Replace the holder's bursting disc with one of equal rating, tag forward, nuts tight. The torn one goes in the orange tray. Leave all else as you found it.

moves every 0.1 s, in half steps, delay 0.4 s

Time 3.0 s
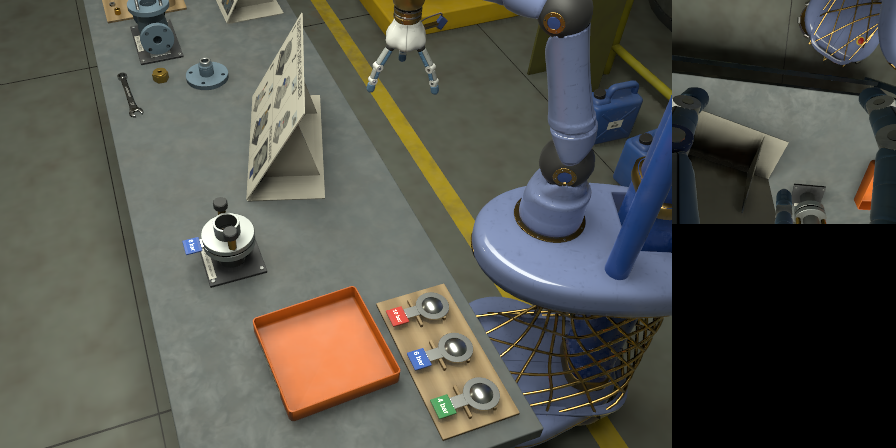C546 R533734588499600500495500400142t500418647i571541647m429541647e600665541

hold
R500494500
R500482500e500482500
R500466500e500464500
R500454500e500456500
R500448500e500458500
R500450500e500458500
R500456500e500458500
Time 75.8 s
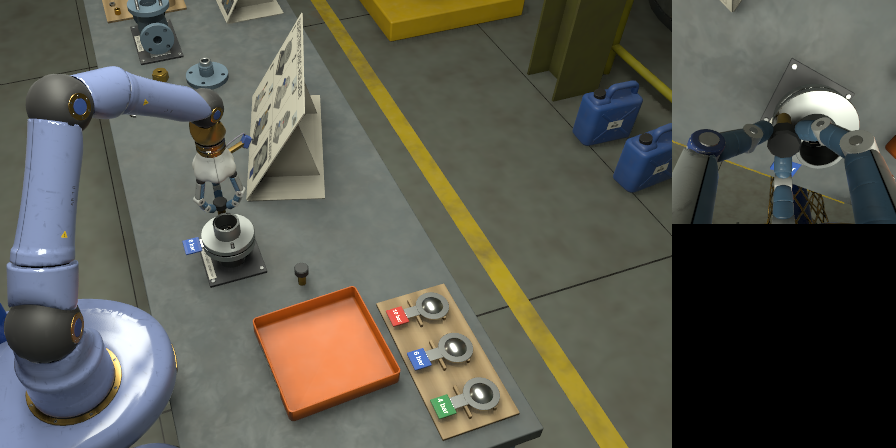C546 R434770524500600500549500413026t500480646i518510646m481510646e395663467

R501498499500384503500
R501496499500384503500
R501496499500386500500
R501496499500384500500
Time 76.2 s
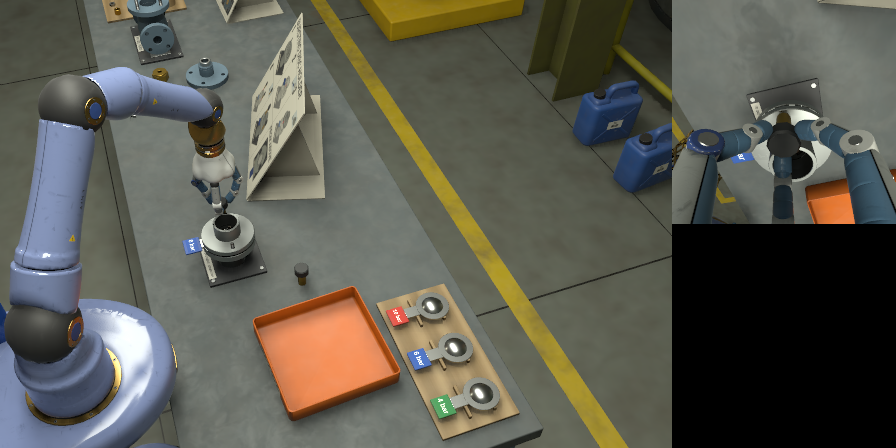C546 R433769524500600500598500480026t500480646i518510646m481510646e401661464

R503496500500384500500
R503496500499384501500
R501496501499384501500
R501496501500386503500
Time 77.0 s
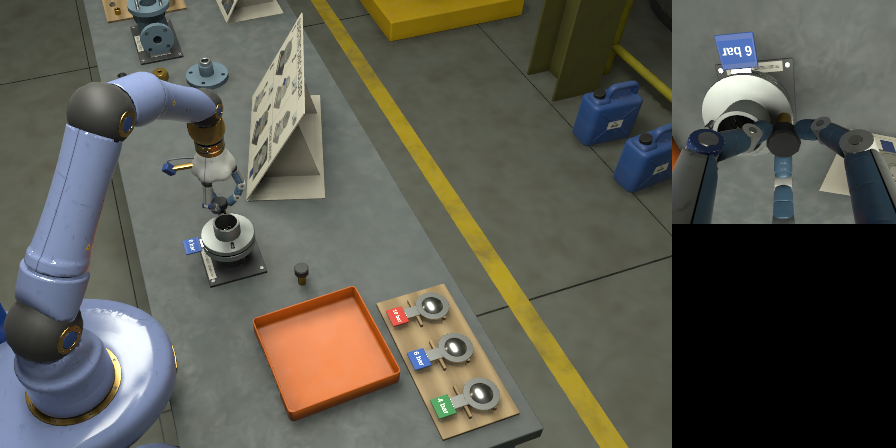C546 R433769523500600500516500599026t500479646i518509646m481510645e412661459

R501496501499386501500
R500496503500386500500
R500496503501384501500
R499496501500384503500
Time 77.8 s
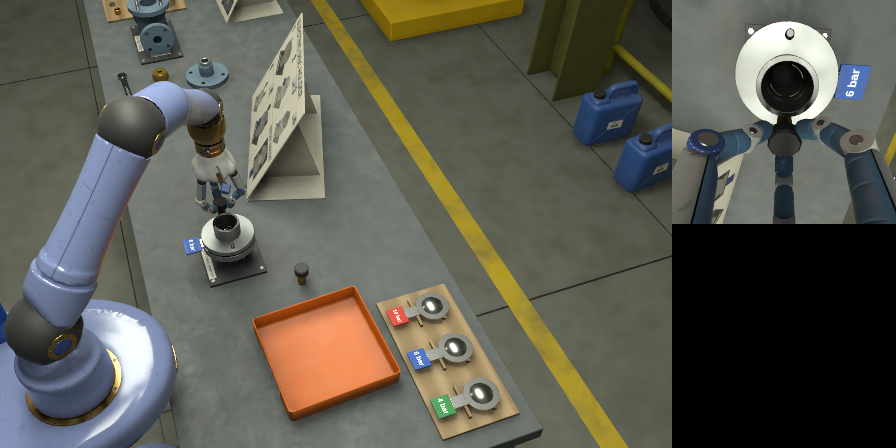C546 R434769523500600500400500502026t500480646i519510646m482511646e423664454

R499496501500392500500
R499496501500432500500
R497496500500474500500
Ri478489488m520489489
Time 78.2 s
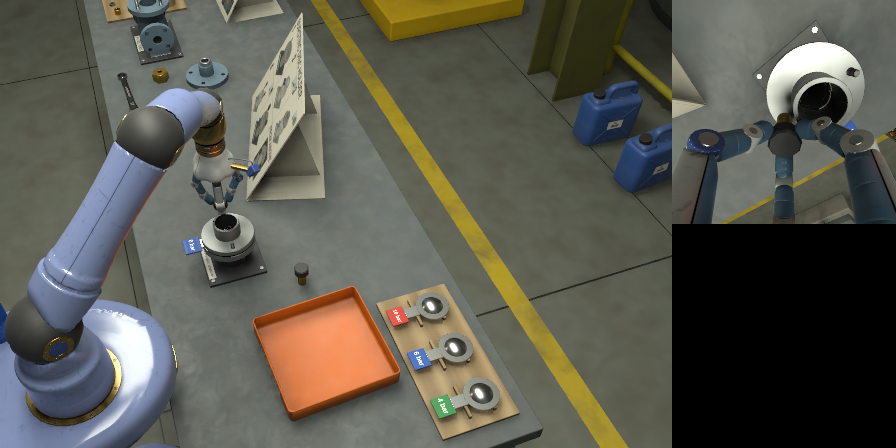C546 R434769524500600500433500426026t500480646i518510646m482511646e430666452

hold
Rt500512495i483491492m516492493
Rt500504499i494497498m506497498
Rt500499500i501500500m499500500
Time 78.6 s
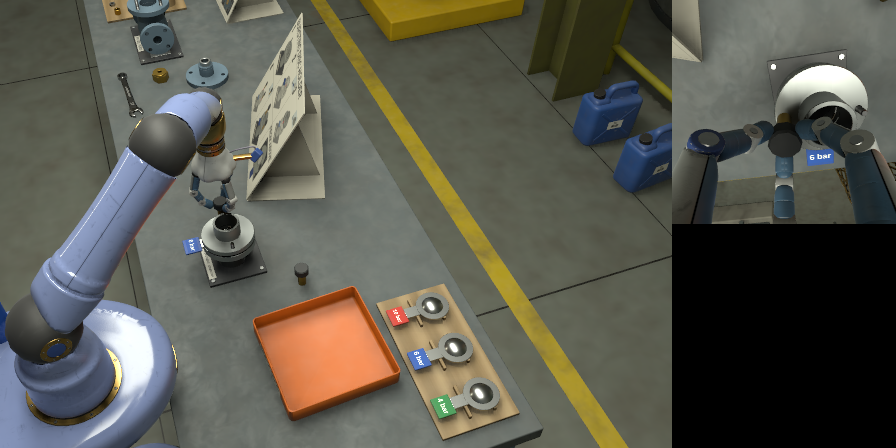C546 R434769524500600500469500405026t500480646i518510646m482511646e434669451

Rm499500500
Rt500498499i501501499m498501499
R500500500t500498499i501501499
Rt500495500i503502499m496502500
Rt500495501i503503500
Ri502502500
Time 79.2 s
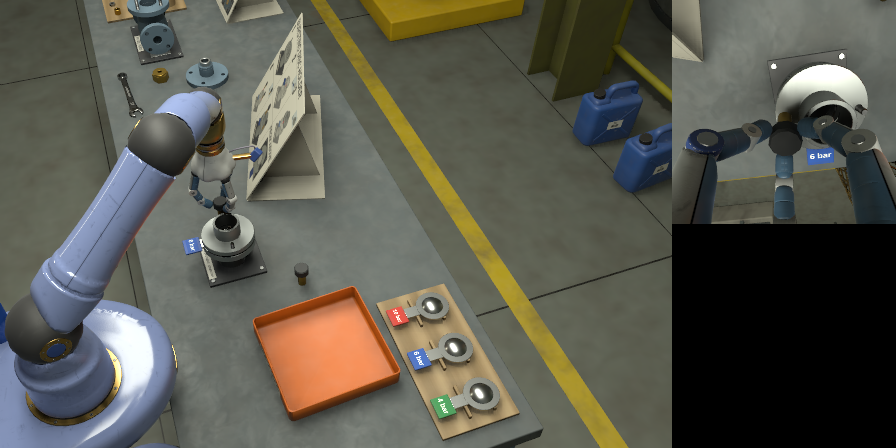C546 R433768524500600500468500405031t500478646i521511647m480512646e434669451

Rm498501501
R501500499500508500500t500499500
R501500499500548500500
R500500500500590500500t500499500
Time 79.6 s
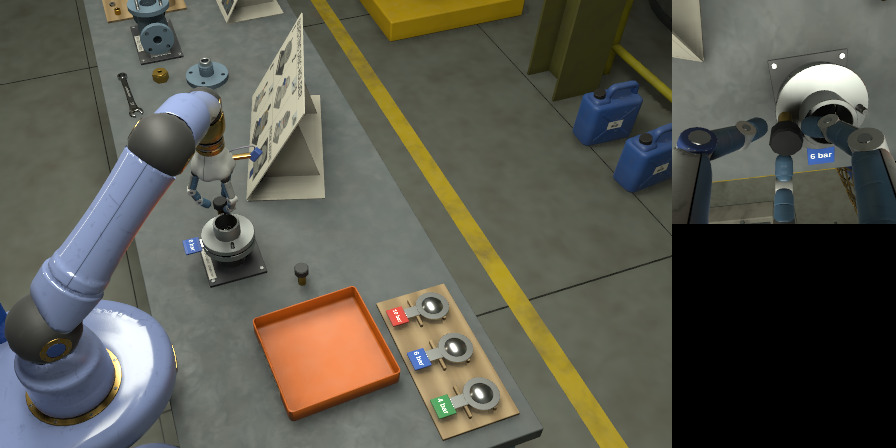C546 R433768524500600500468500405039t500473646i524514646m477514646e434669451

R497498500501610499500
R500498500501614499500
R501498499500616500500
R501500499500616500500
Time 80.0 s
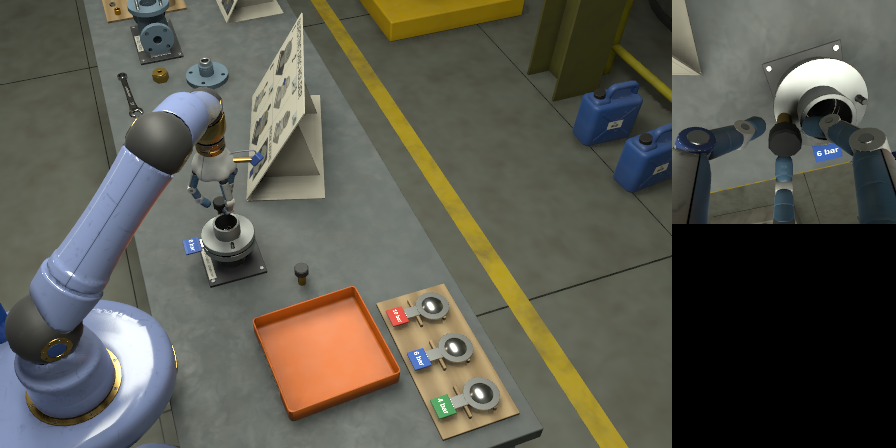C546 R434768524500600500447500415041t500472646i524514646m475514647e433668451

R500500500499616499500
R500498500499616499500
R500500500500616500500
R501500499501614499500
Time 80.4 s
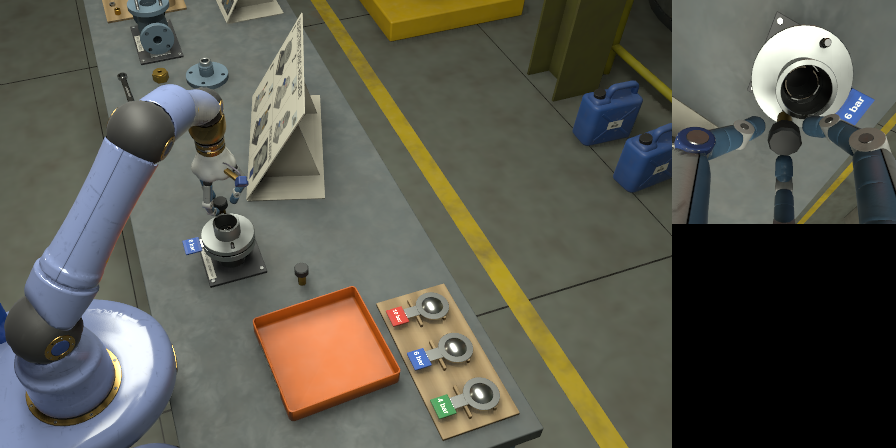C546 R434768524499600501401499484041t500472646i524514646m475514647e427665453

R501498499500614497500
R500500500499616499500
R500500500500616500500
R500500500500616500500
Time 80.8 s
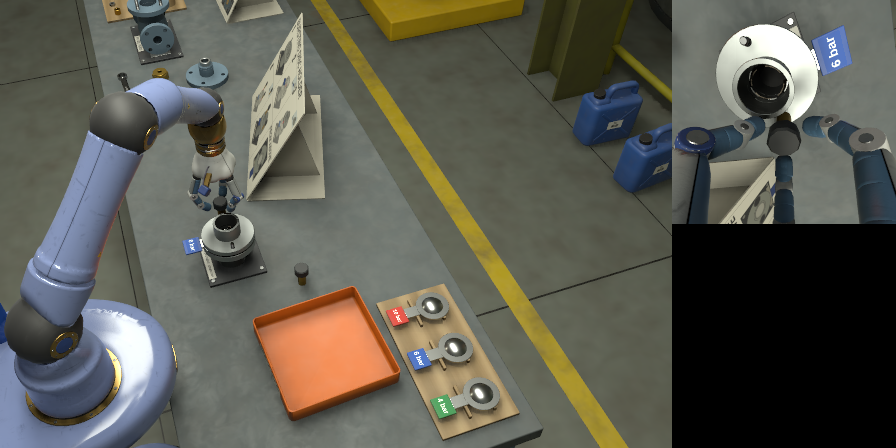C546 R434769524499600500424499564041t500472646i524514646m475514647e421663455

R499498499501614499500
R500500500501614499500
R500500500500616500500
R500500500500614500500
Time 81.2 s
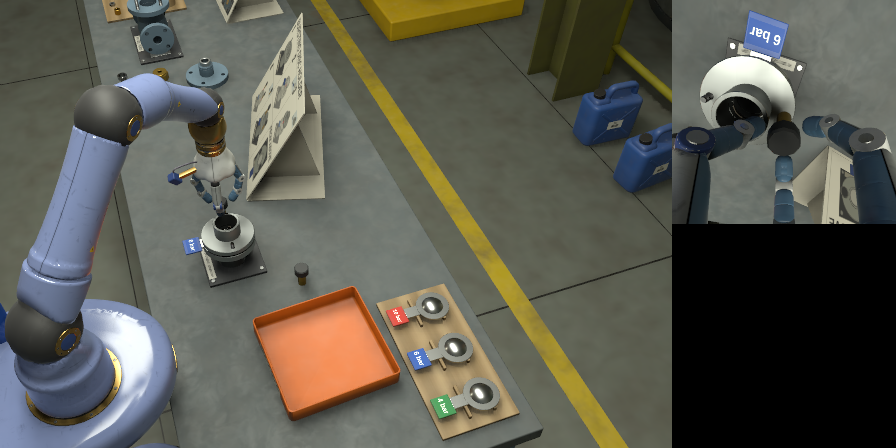C546 R434769524500600500499500600041t500472646i524514646m475514647e414661458

R500500500500614500500e465500516
R500500497499616499500
R500500500499616499500
R500500500501614499500
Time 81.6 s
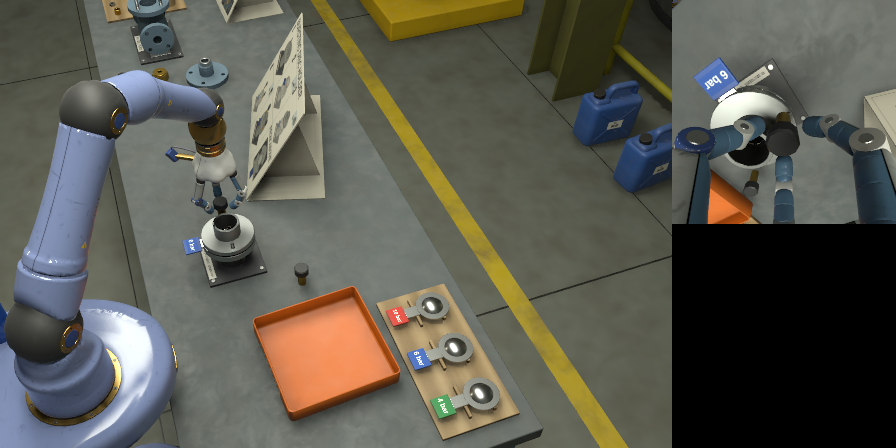C546 R434769524499600500575500567041t500472646i524514646m475514647e409661460

R500498500501614499500
R499498499500614500500
R500500500499616499500
R500502500499616499500
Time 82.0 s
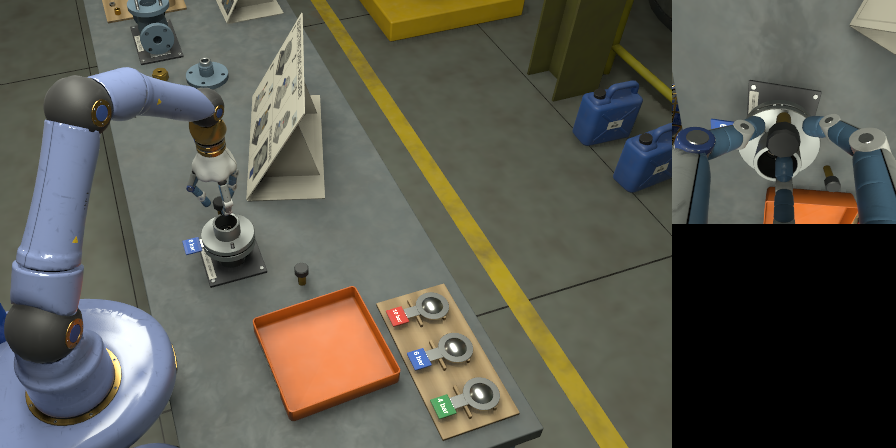C546 R434769524499600500599501487041t500472646i524514646m475514647e402661463

R500500500500614500500
R501500499501616499500
R501500499499616499500
R500500500499608499500
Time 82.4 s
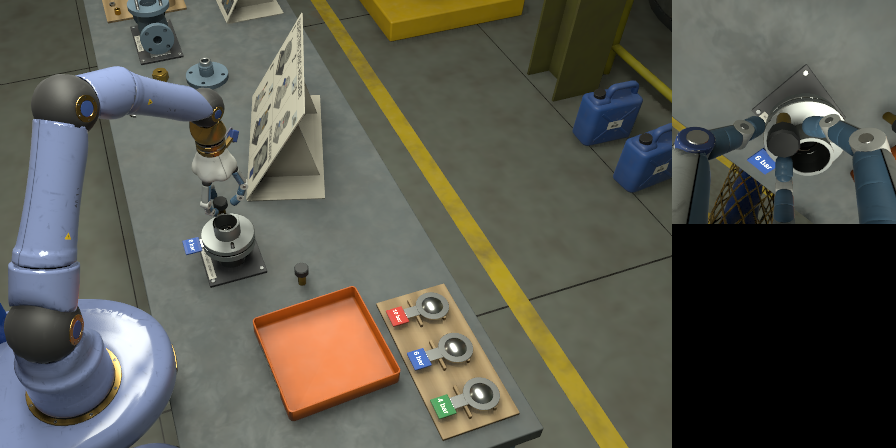C546 R434769523500600500546500411041t500472646i524514646m475514647e395663467

R500500500500566500500
R499500499500524500500
hold
hold
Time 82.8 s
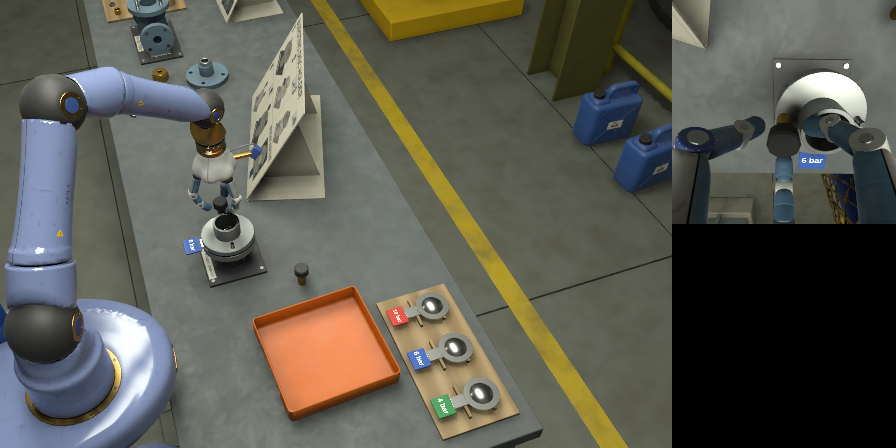C546 R434769523500600500474500403041t500472646i524514646m475514647e390664469

Rt500502500i498499500m503498500
Rt500504500i496498500m505497500
Rt500504500
Rt500504500i496498500m505497500
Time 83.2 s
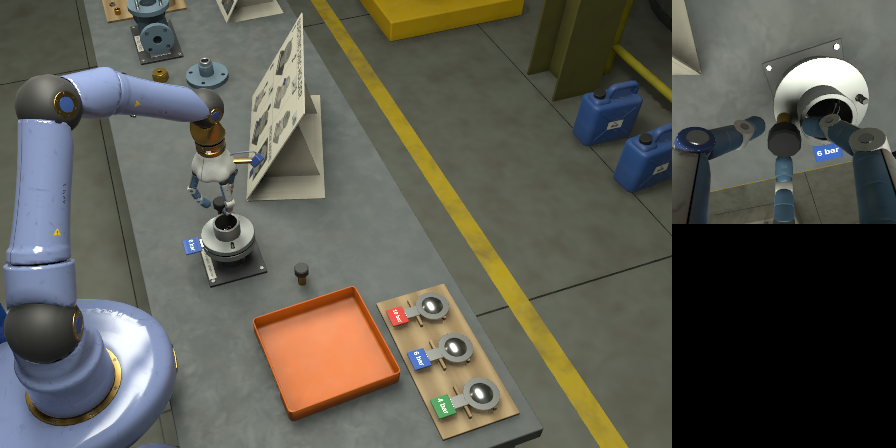C546 R434769523500600500455500411041t500472646i524514646m475514647e388665470

Rt500504500i496498500m505497500
Rt500504500i496498500m501500499
Rt500500501i500499500m502499499
Rt500506497i492495496m510494495
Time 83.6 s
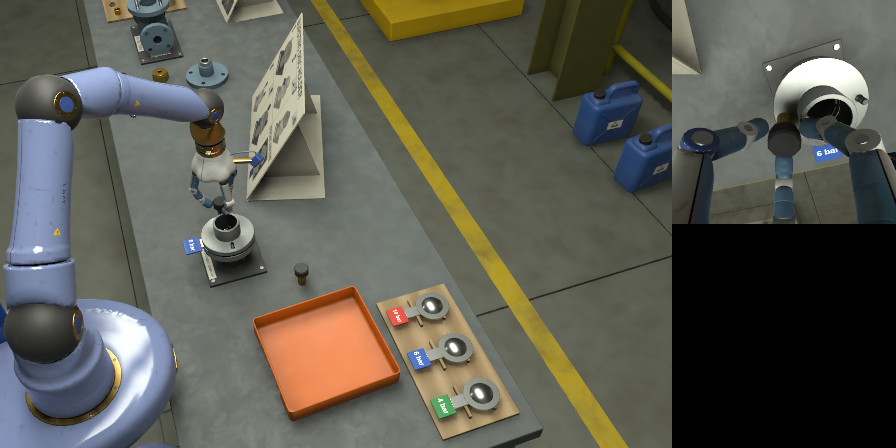C546 R434769523500600500455500411032t500475646i521512646m480512647e388665470

Rt500511495i485491493m517490492
Rt500512494i485491492m517490491
R503498500500492500500t500511495
R503498500500452500500m516491492
R500498500500410500500t500511495i485491492m518491491
R500498500500388500500t500513494i483489491m520490490
R500498500501384501500t500515493i481488489m522488488
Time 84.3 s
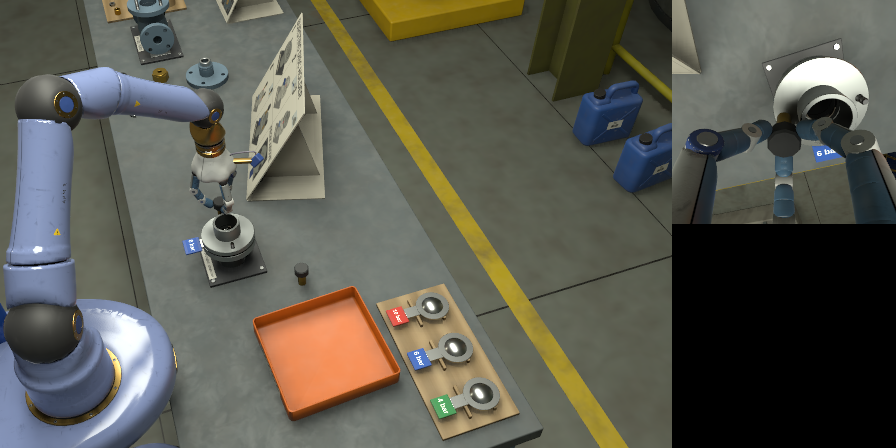C546 R434769523500600500455500410027t500479646i519511646m482510646e388665470

R501498501501384501500i480488488m523488487
R503498500500384500500
R500498500500384500500t500516493
R500498500501386501500
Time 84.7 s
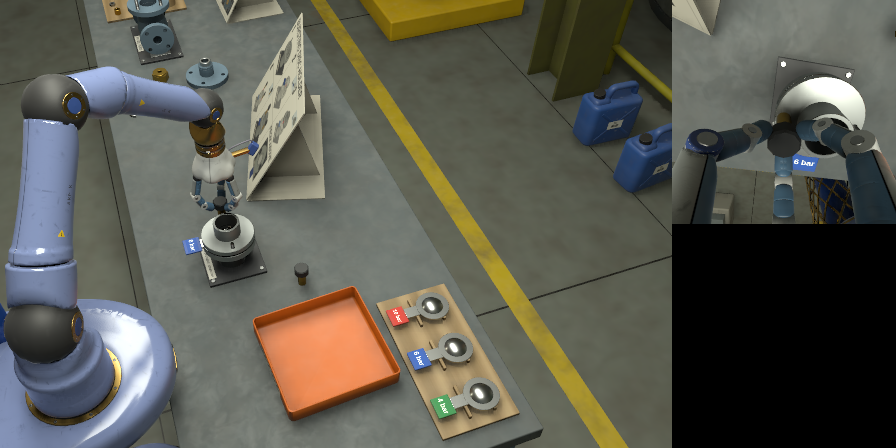C546 R434769523500600500509500400026t500479646i518511646m482510646e392664468

R500498500501386501500
R501498501500384500500
R501498501499384501500
R500498500499384501500
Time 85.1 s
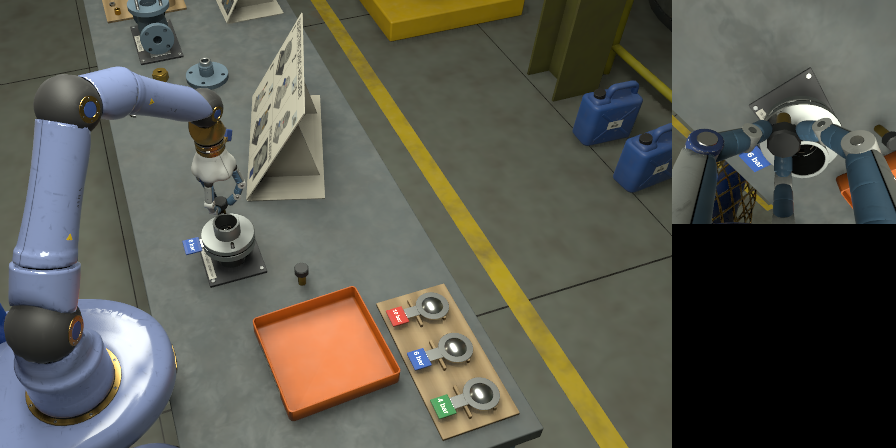C546 R434769523500600500581500442026t500479646i518511646m482510646e398662465

R500498500501384501500
R500498500501386501500e522498488
R500498500499384501500
R500498500499384501500t500516492i481487489m523490488
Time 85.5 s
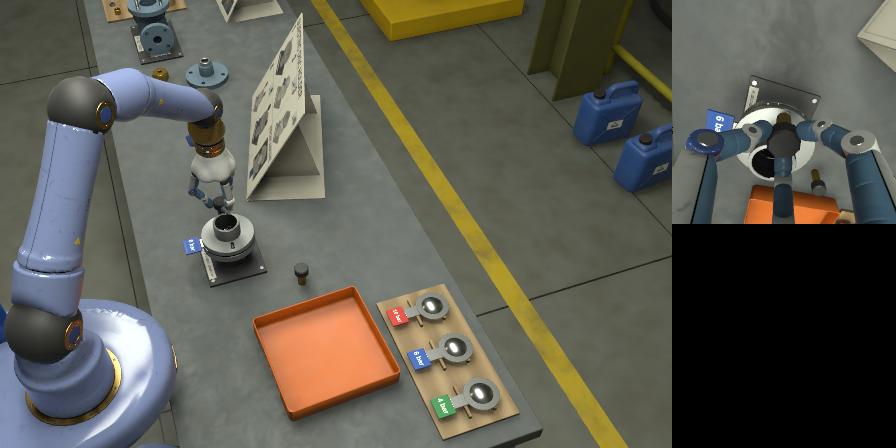C546 R434769523500600500597500523026t500479646i518511646m482510646e404661462

R500498500499384501500
R500498500501384501500
R500498500501386501500
R500498500499386501500
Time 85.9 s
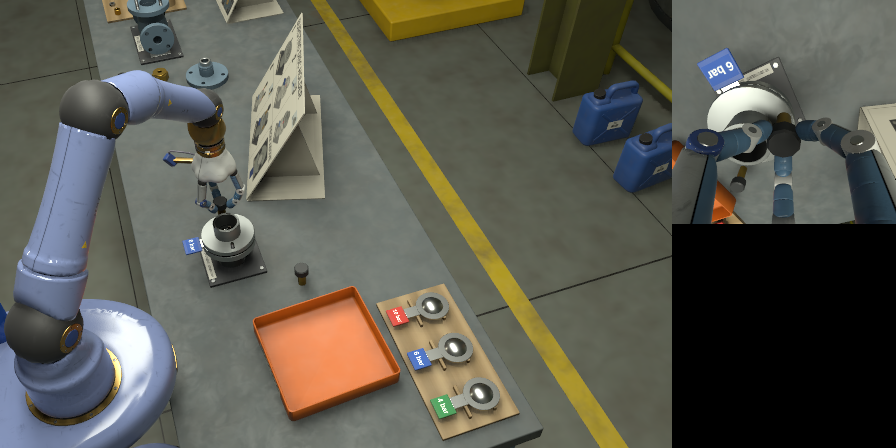C546 R434769523500600500546500589026t500479646i518511646m482509646e410661460

R500498500499384501500
R500498500500384500500
R500498500500384500500
R500498500499386501500i479489488m521489488
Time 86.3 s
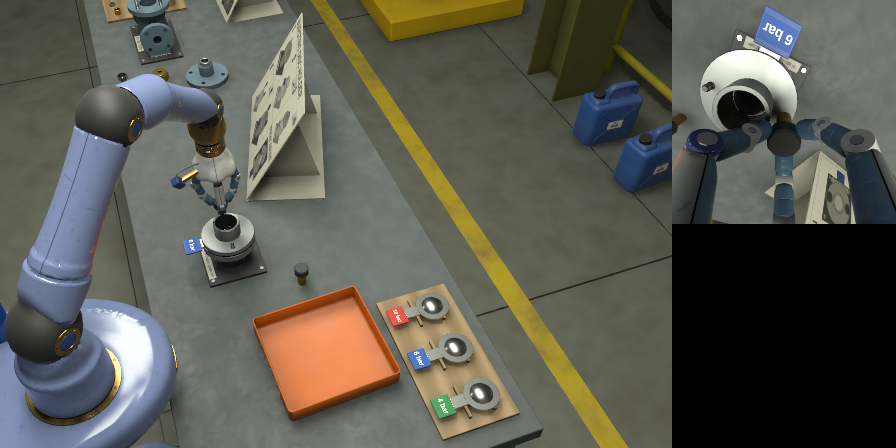C546 R434769524500600501464499593026t500479646i519510646m483510646e416661457

R500498500499386501500
R500498500500384500500
R500498500500384500500
R500498500499384501500
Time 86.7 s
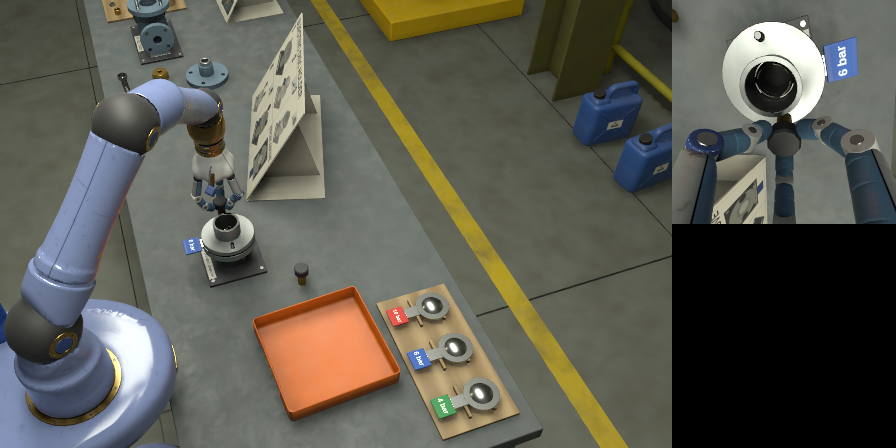C546 R434769524500600500406500533026t500479646i519510646m483510646e422663455

R500498500500384503500
R500498500500392503500
R500496500500432500500
hold
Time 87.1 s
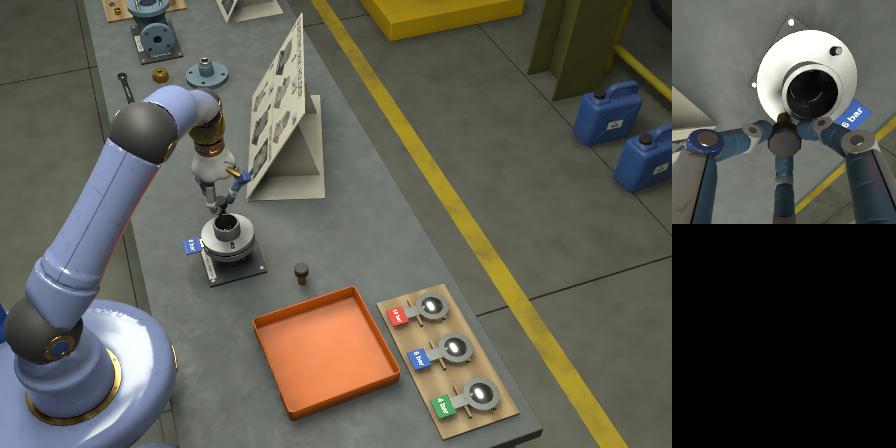C546 R433769524500600500413500451026t500479646i519511646m483510646e429666453

hold
hold
Rt500508497i489493495m511494495
Rt500499500i499500500m500499500
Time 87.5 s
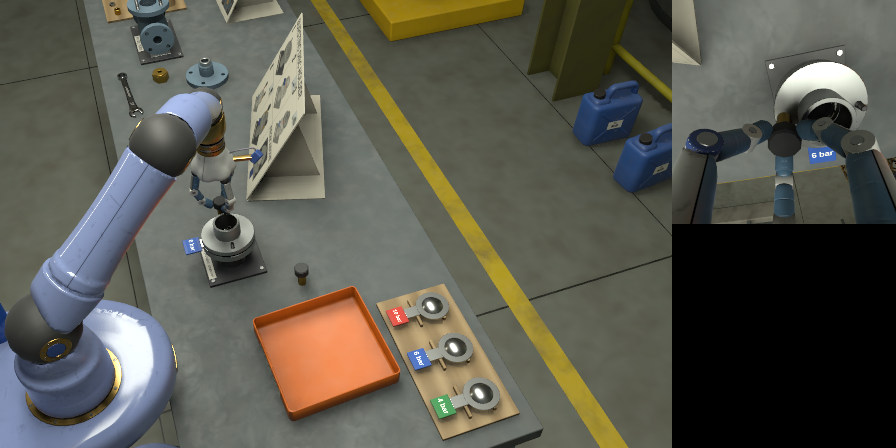C546 R433768524500600500468500405026t500479646i518511646m483510646e435669451

Ri501500500m499500500
Rt500499500i501501500m499500500
Rt500498499i501501499m499501499
R500500500t500497499i502501499m498501499
Rt500495500i504502499m495503499
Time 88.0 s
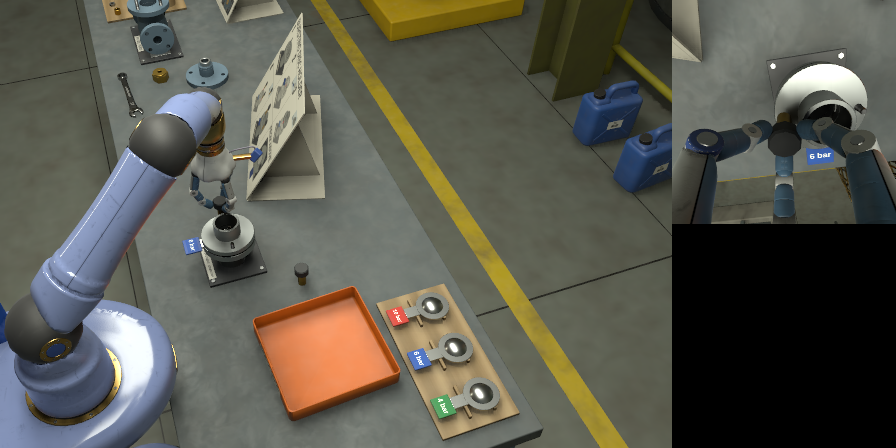C546 R433768524500600500468500405028t500478646i519511647m482511647e435669451

Ri504501500
hold
Rt500499501i501500501m499500501
R500500500500524500500
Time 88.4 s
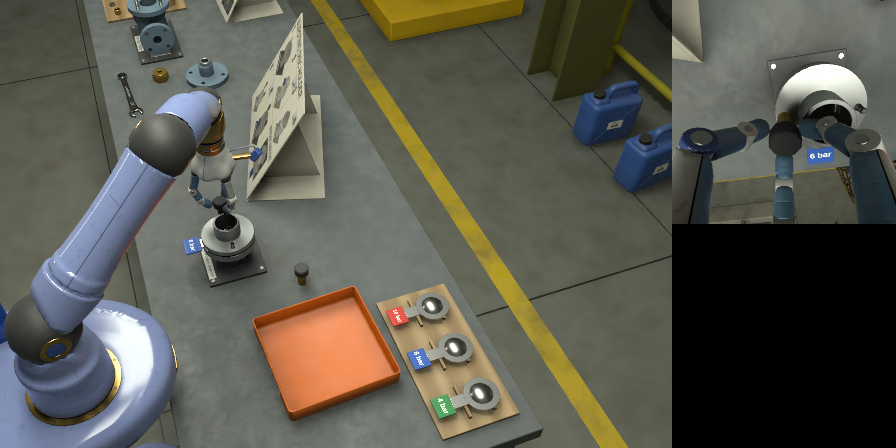C546 R434768524500600500468500405034t500475645i521513646m479512646e435669451

R500500500500570500500
R500500500501604499500
R499500499501614499500
R500498500500616500500
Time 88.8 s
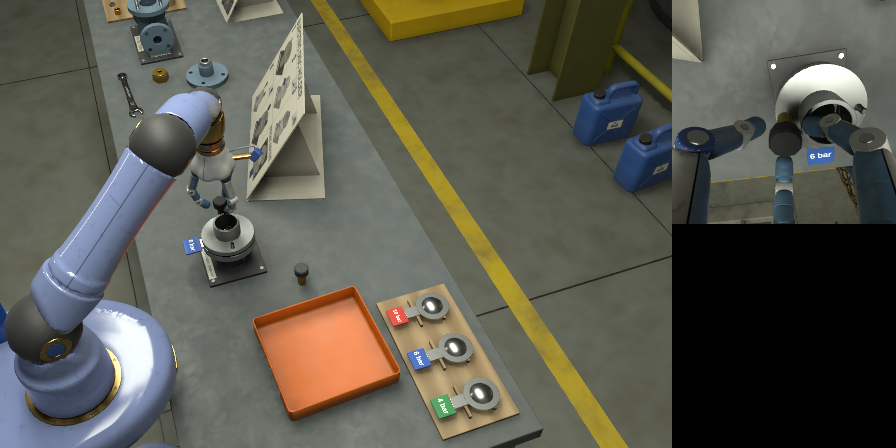C546 R434768524500600500466500406041t500472646i525514646m475514647e435669451

R500498500500616500500
R500500500499614499500
R499500499499614499500
R501498499501616499500
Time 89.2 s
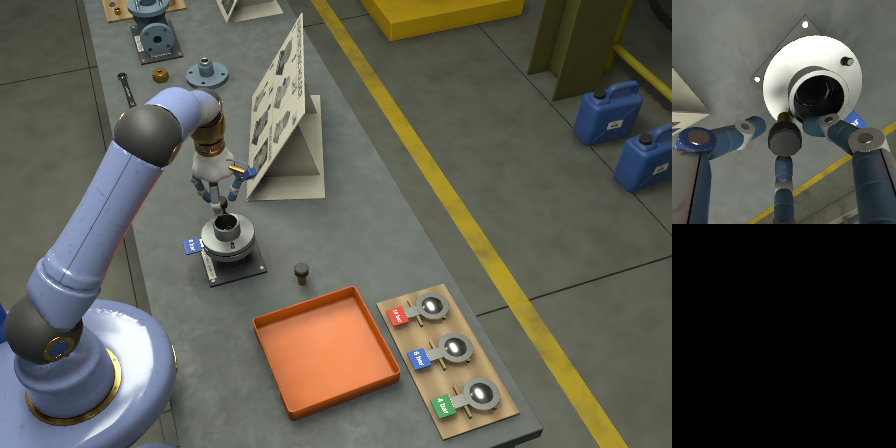C546 R433768524500600500411500454041t500472647i525514647m475514647e430666452

R501500499501616499500
R500500500500614500500
R500500500500614500500e465494516
R500500500499616499500
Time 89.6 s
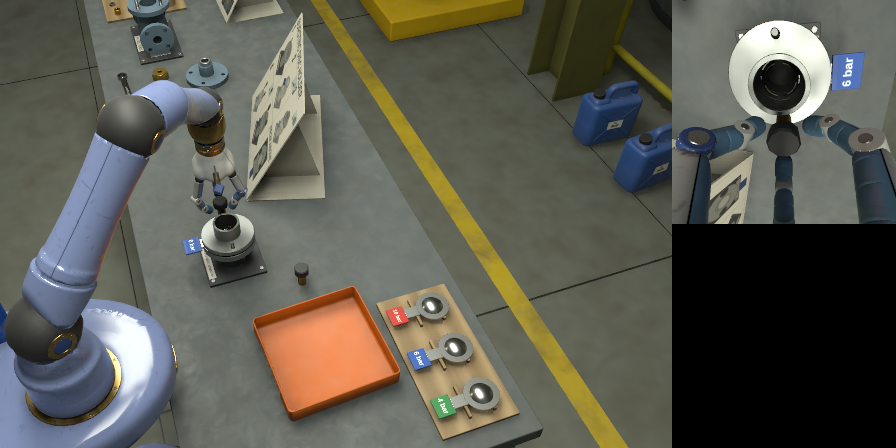C546 R433769524500600500407500537041t500472647i525514647m475514647e423663455

R500498500499616499500
R500498500501614499500
R500500500501614499500
R499500499500614500500
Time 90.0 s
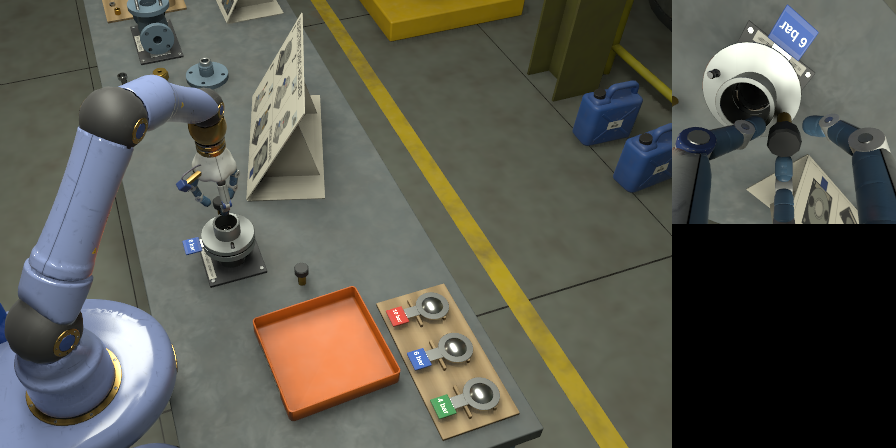C546 R434769523500600500467499594041t500472647i525514647m475514647e417662457

R501500499500616500500
R501500499500616500500
R500500500500616500500
R500500500499614499500
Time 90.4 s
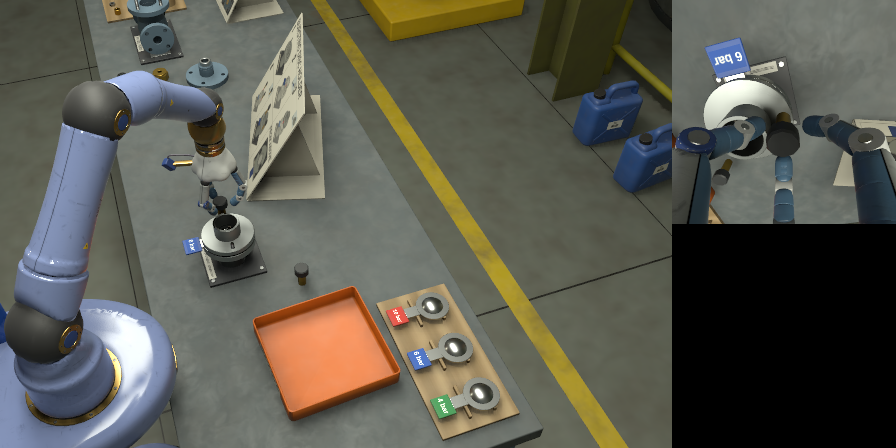C546 R433769524500600500549500587041t500472647i525514647m475514647e410661459

R500500500499614499500
R500500500501614499500
R500500500501616499500
R499500499500616500500
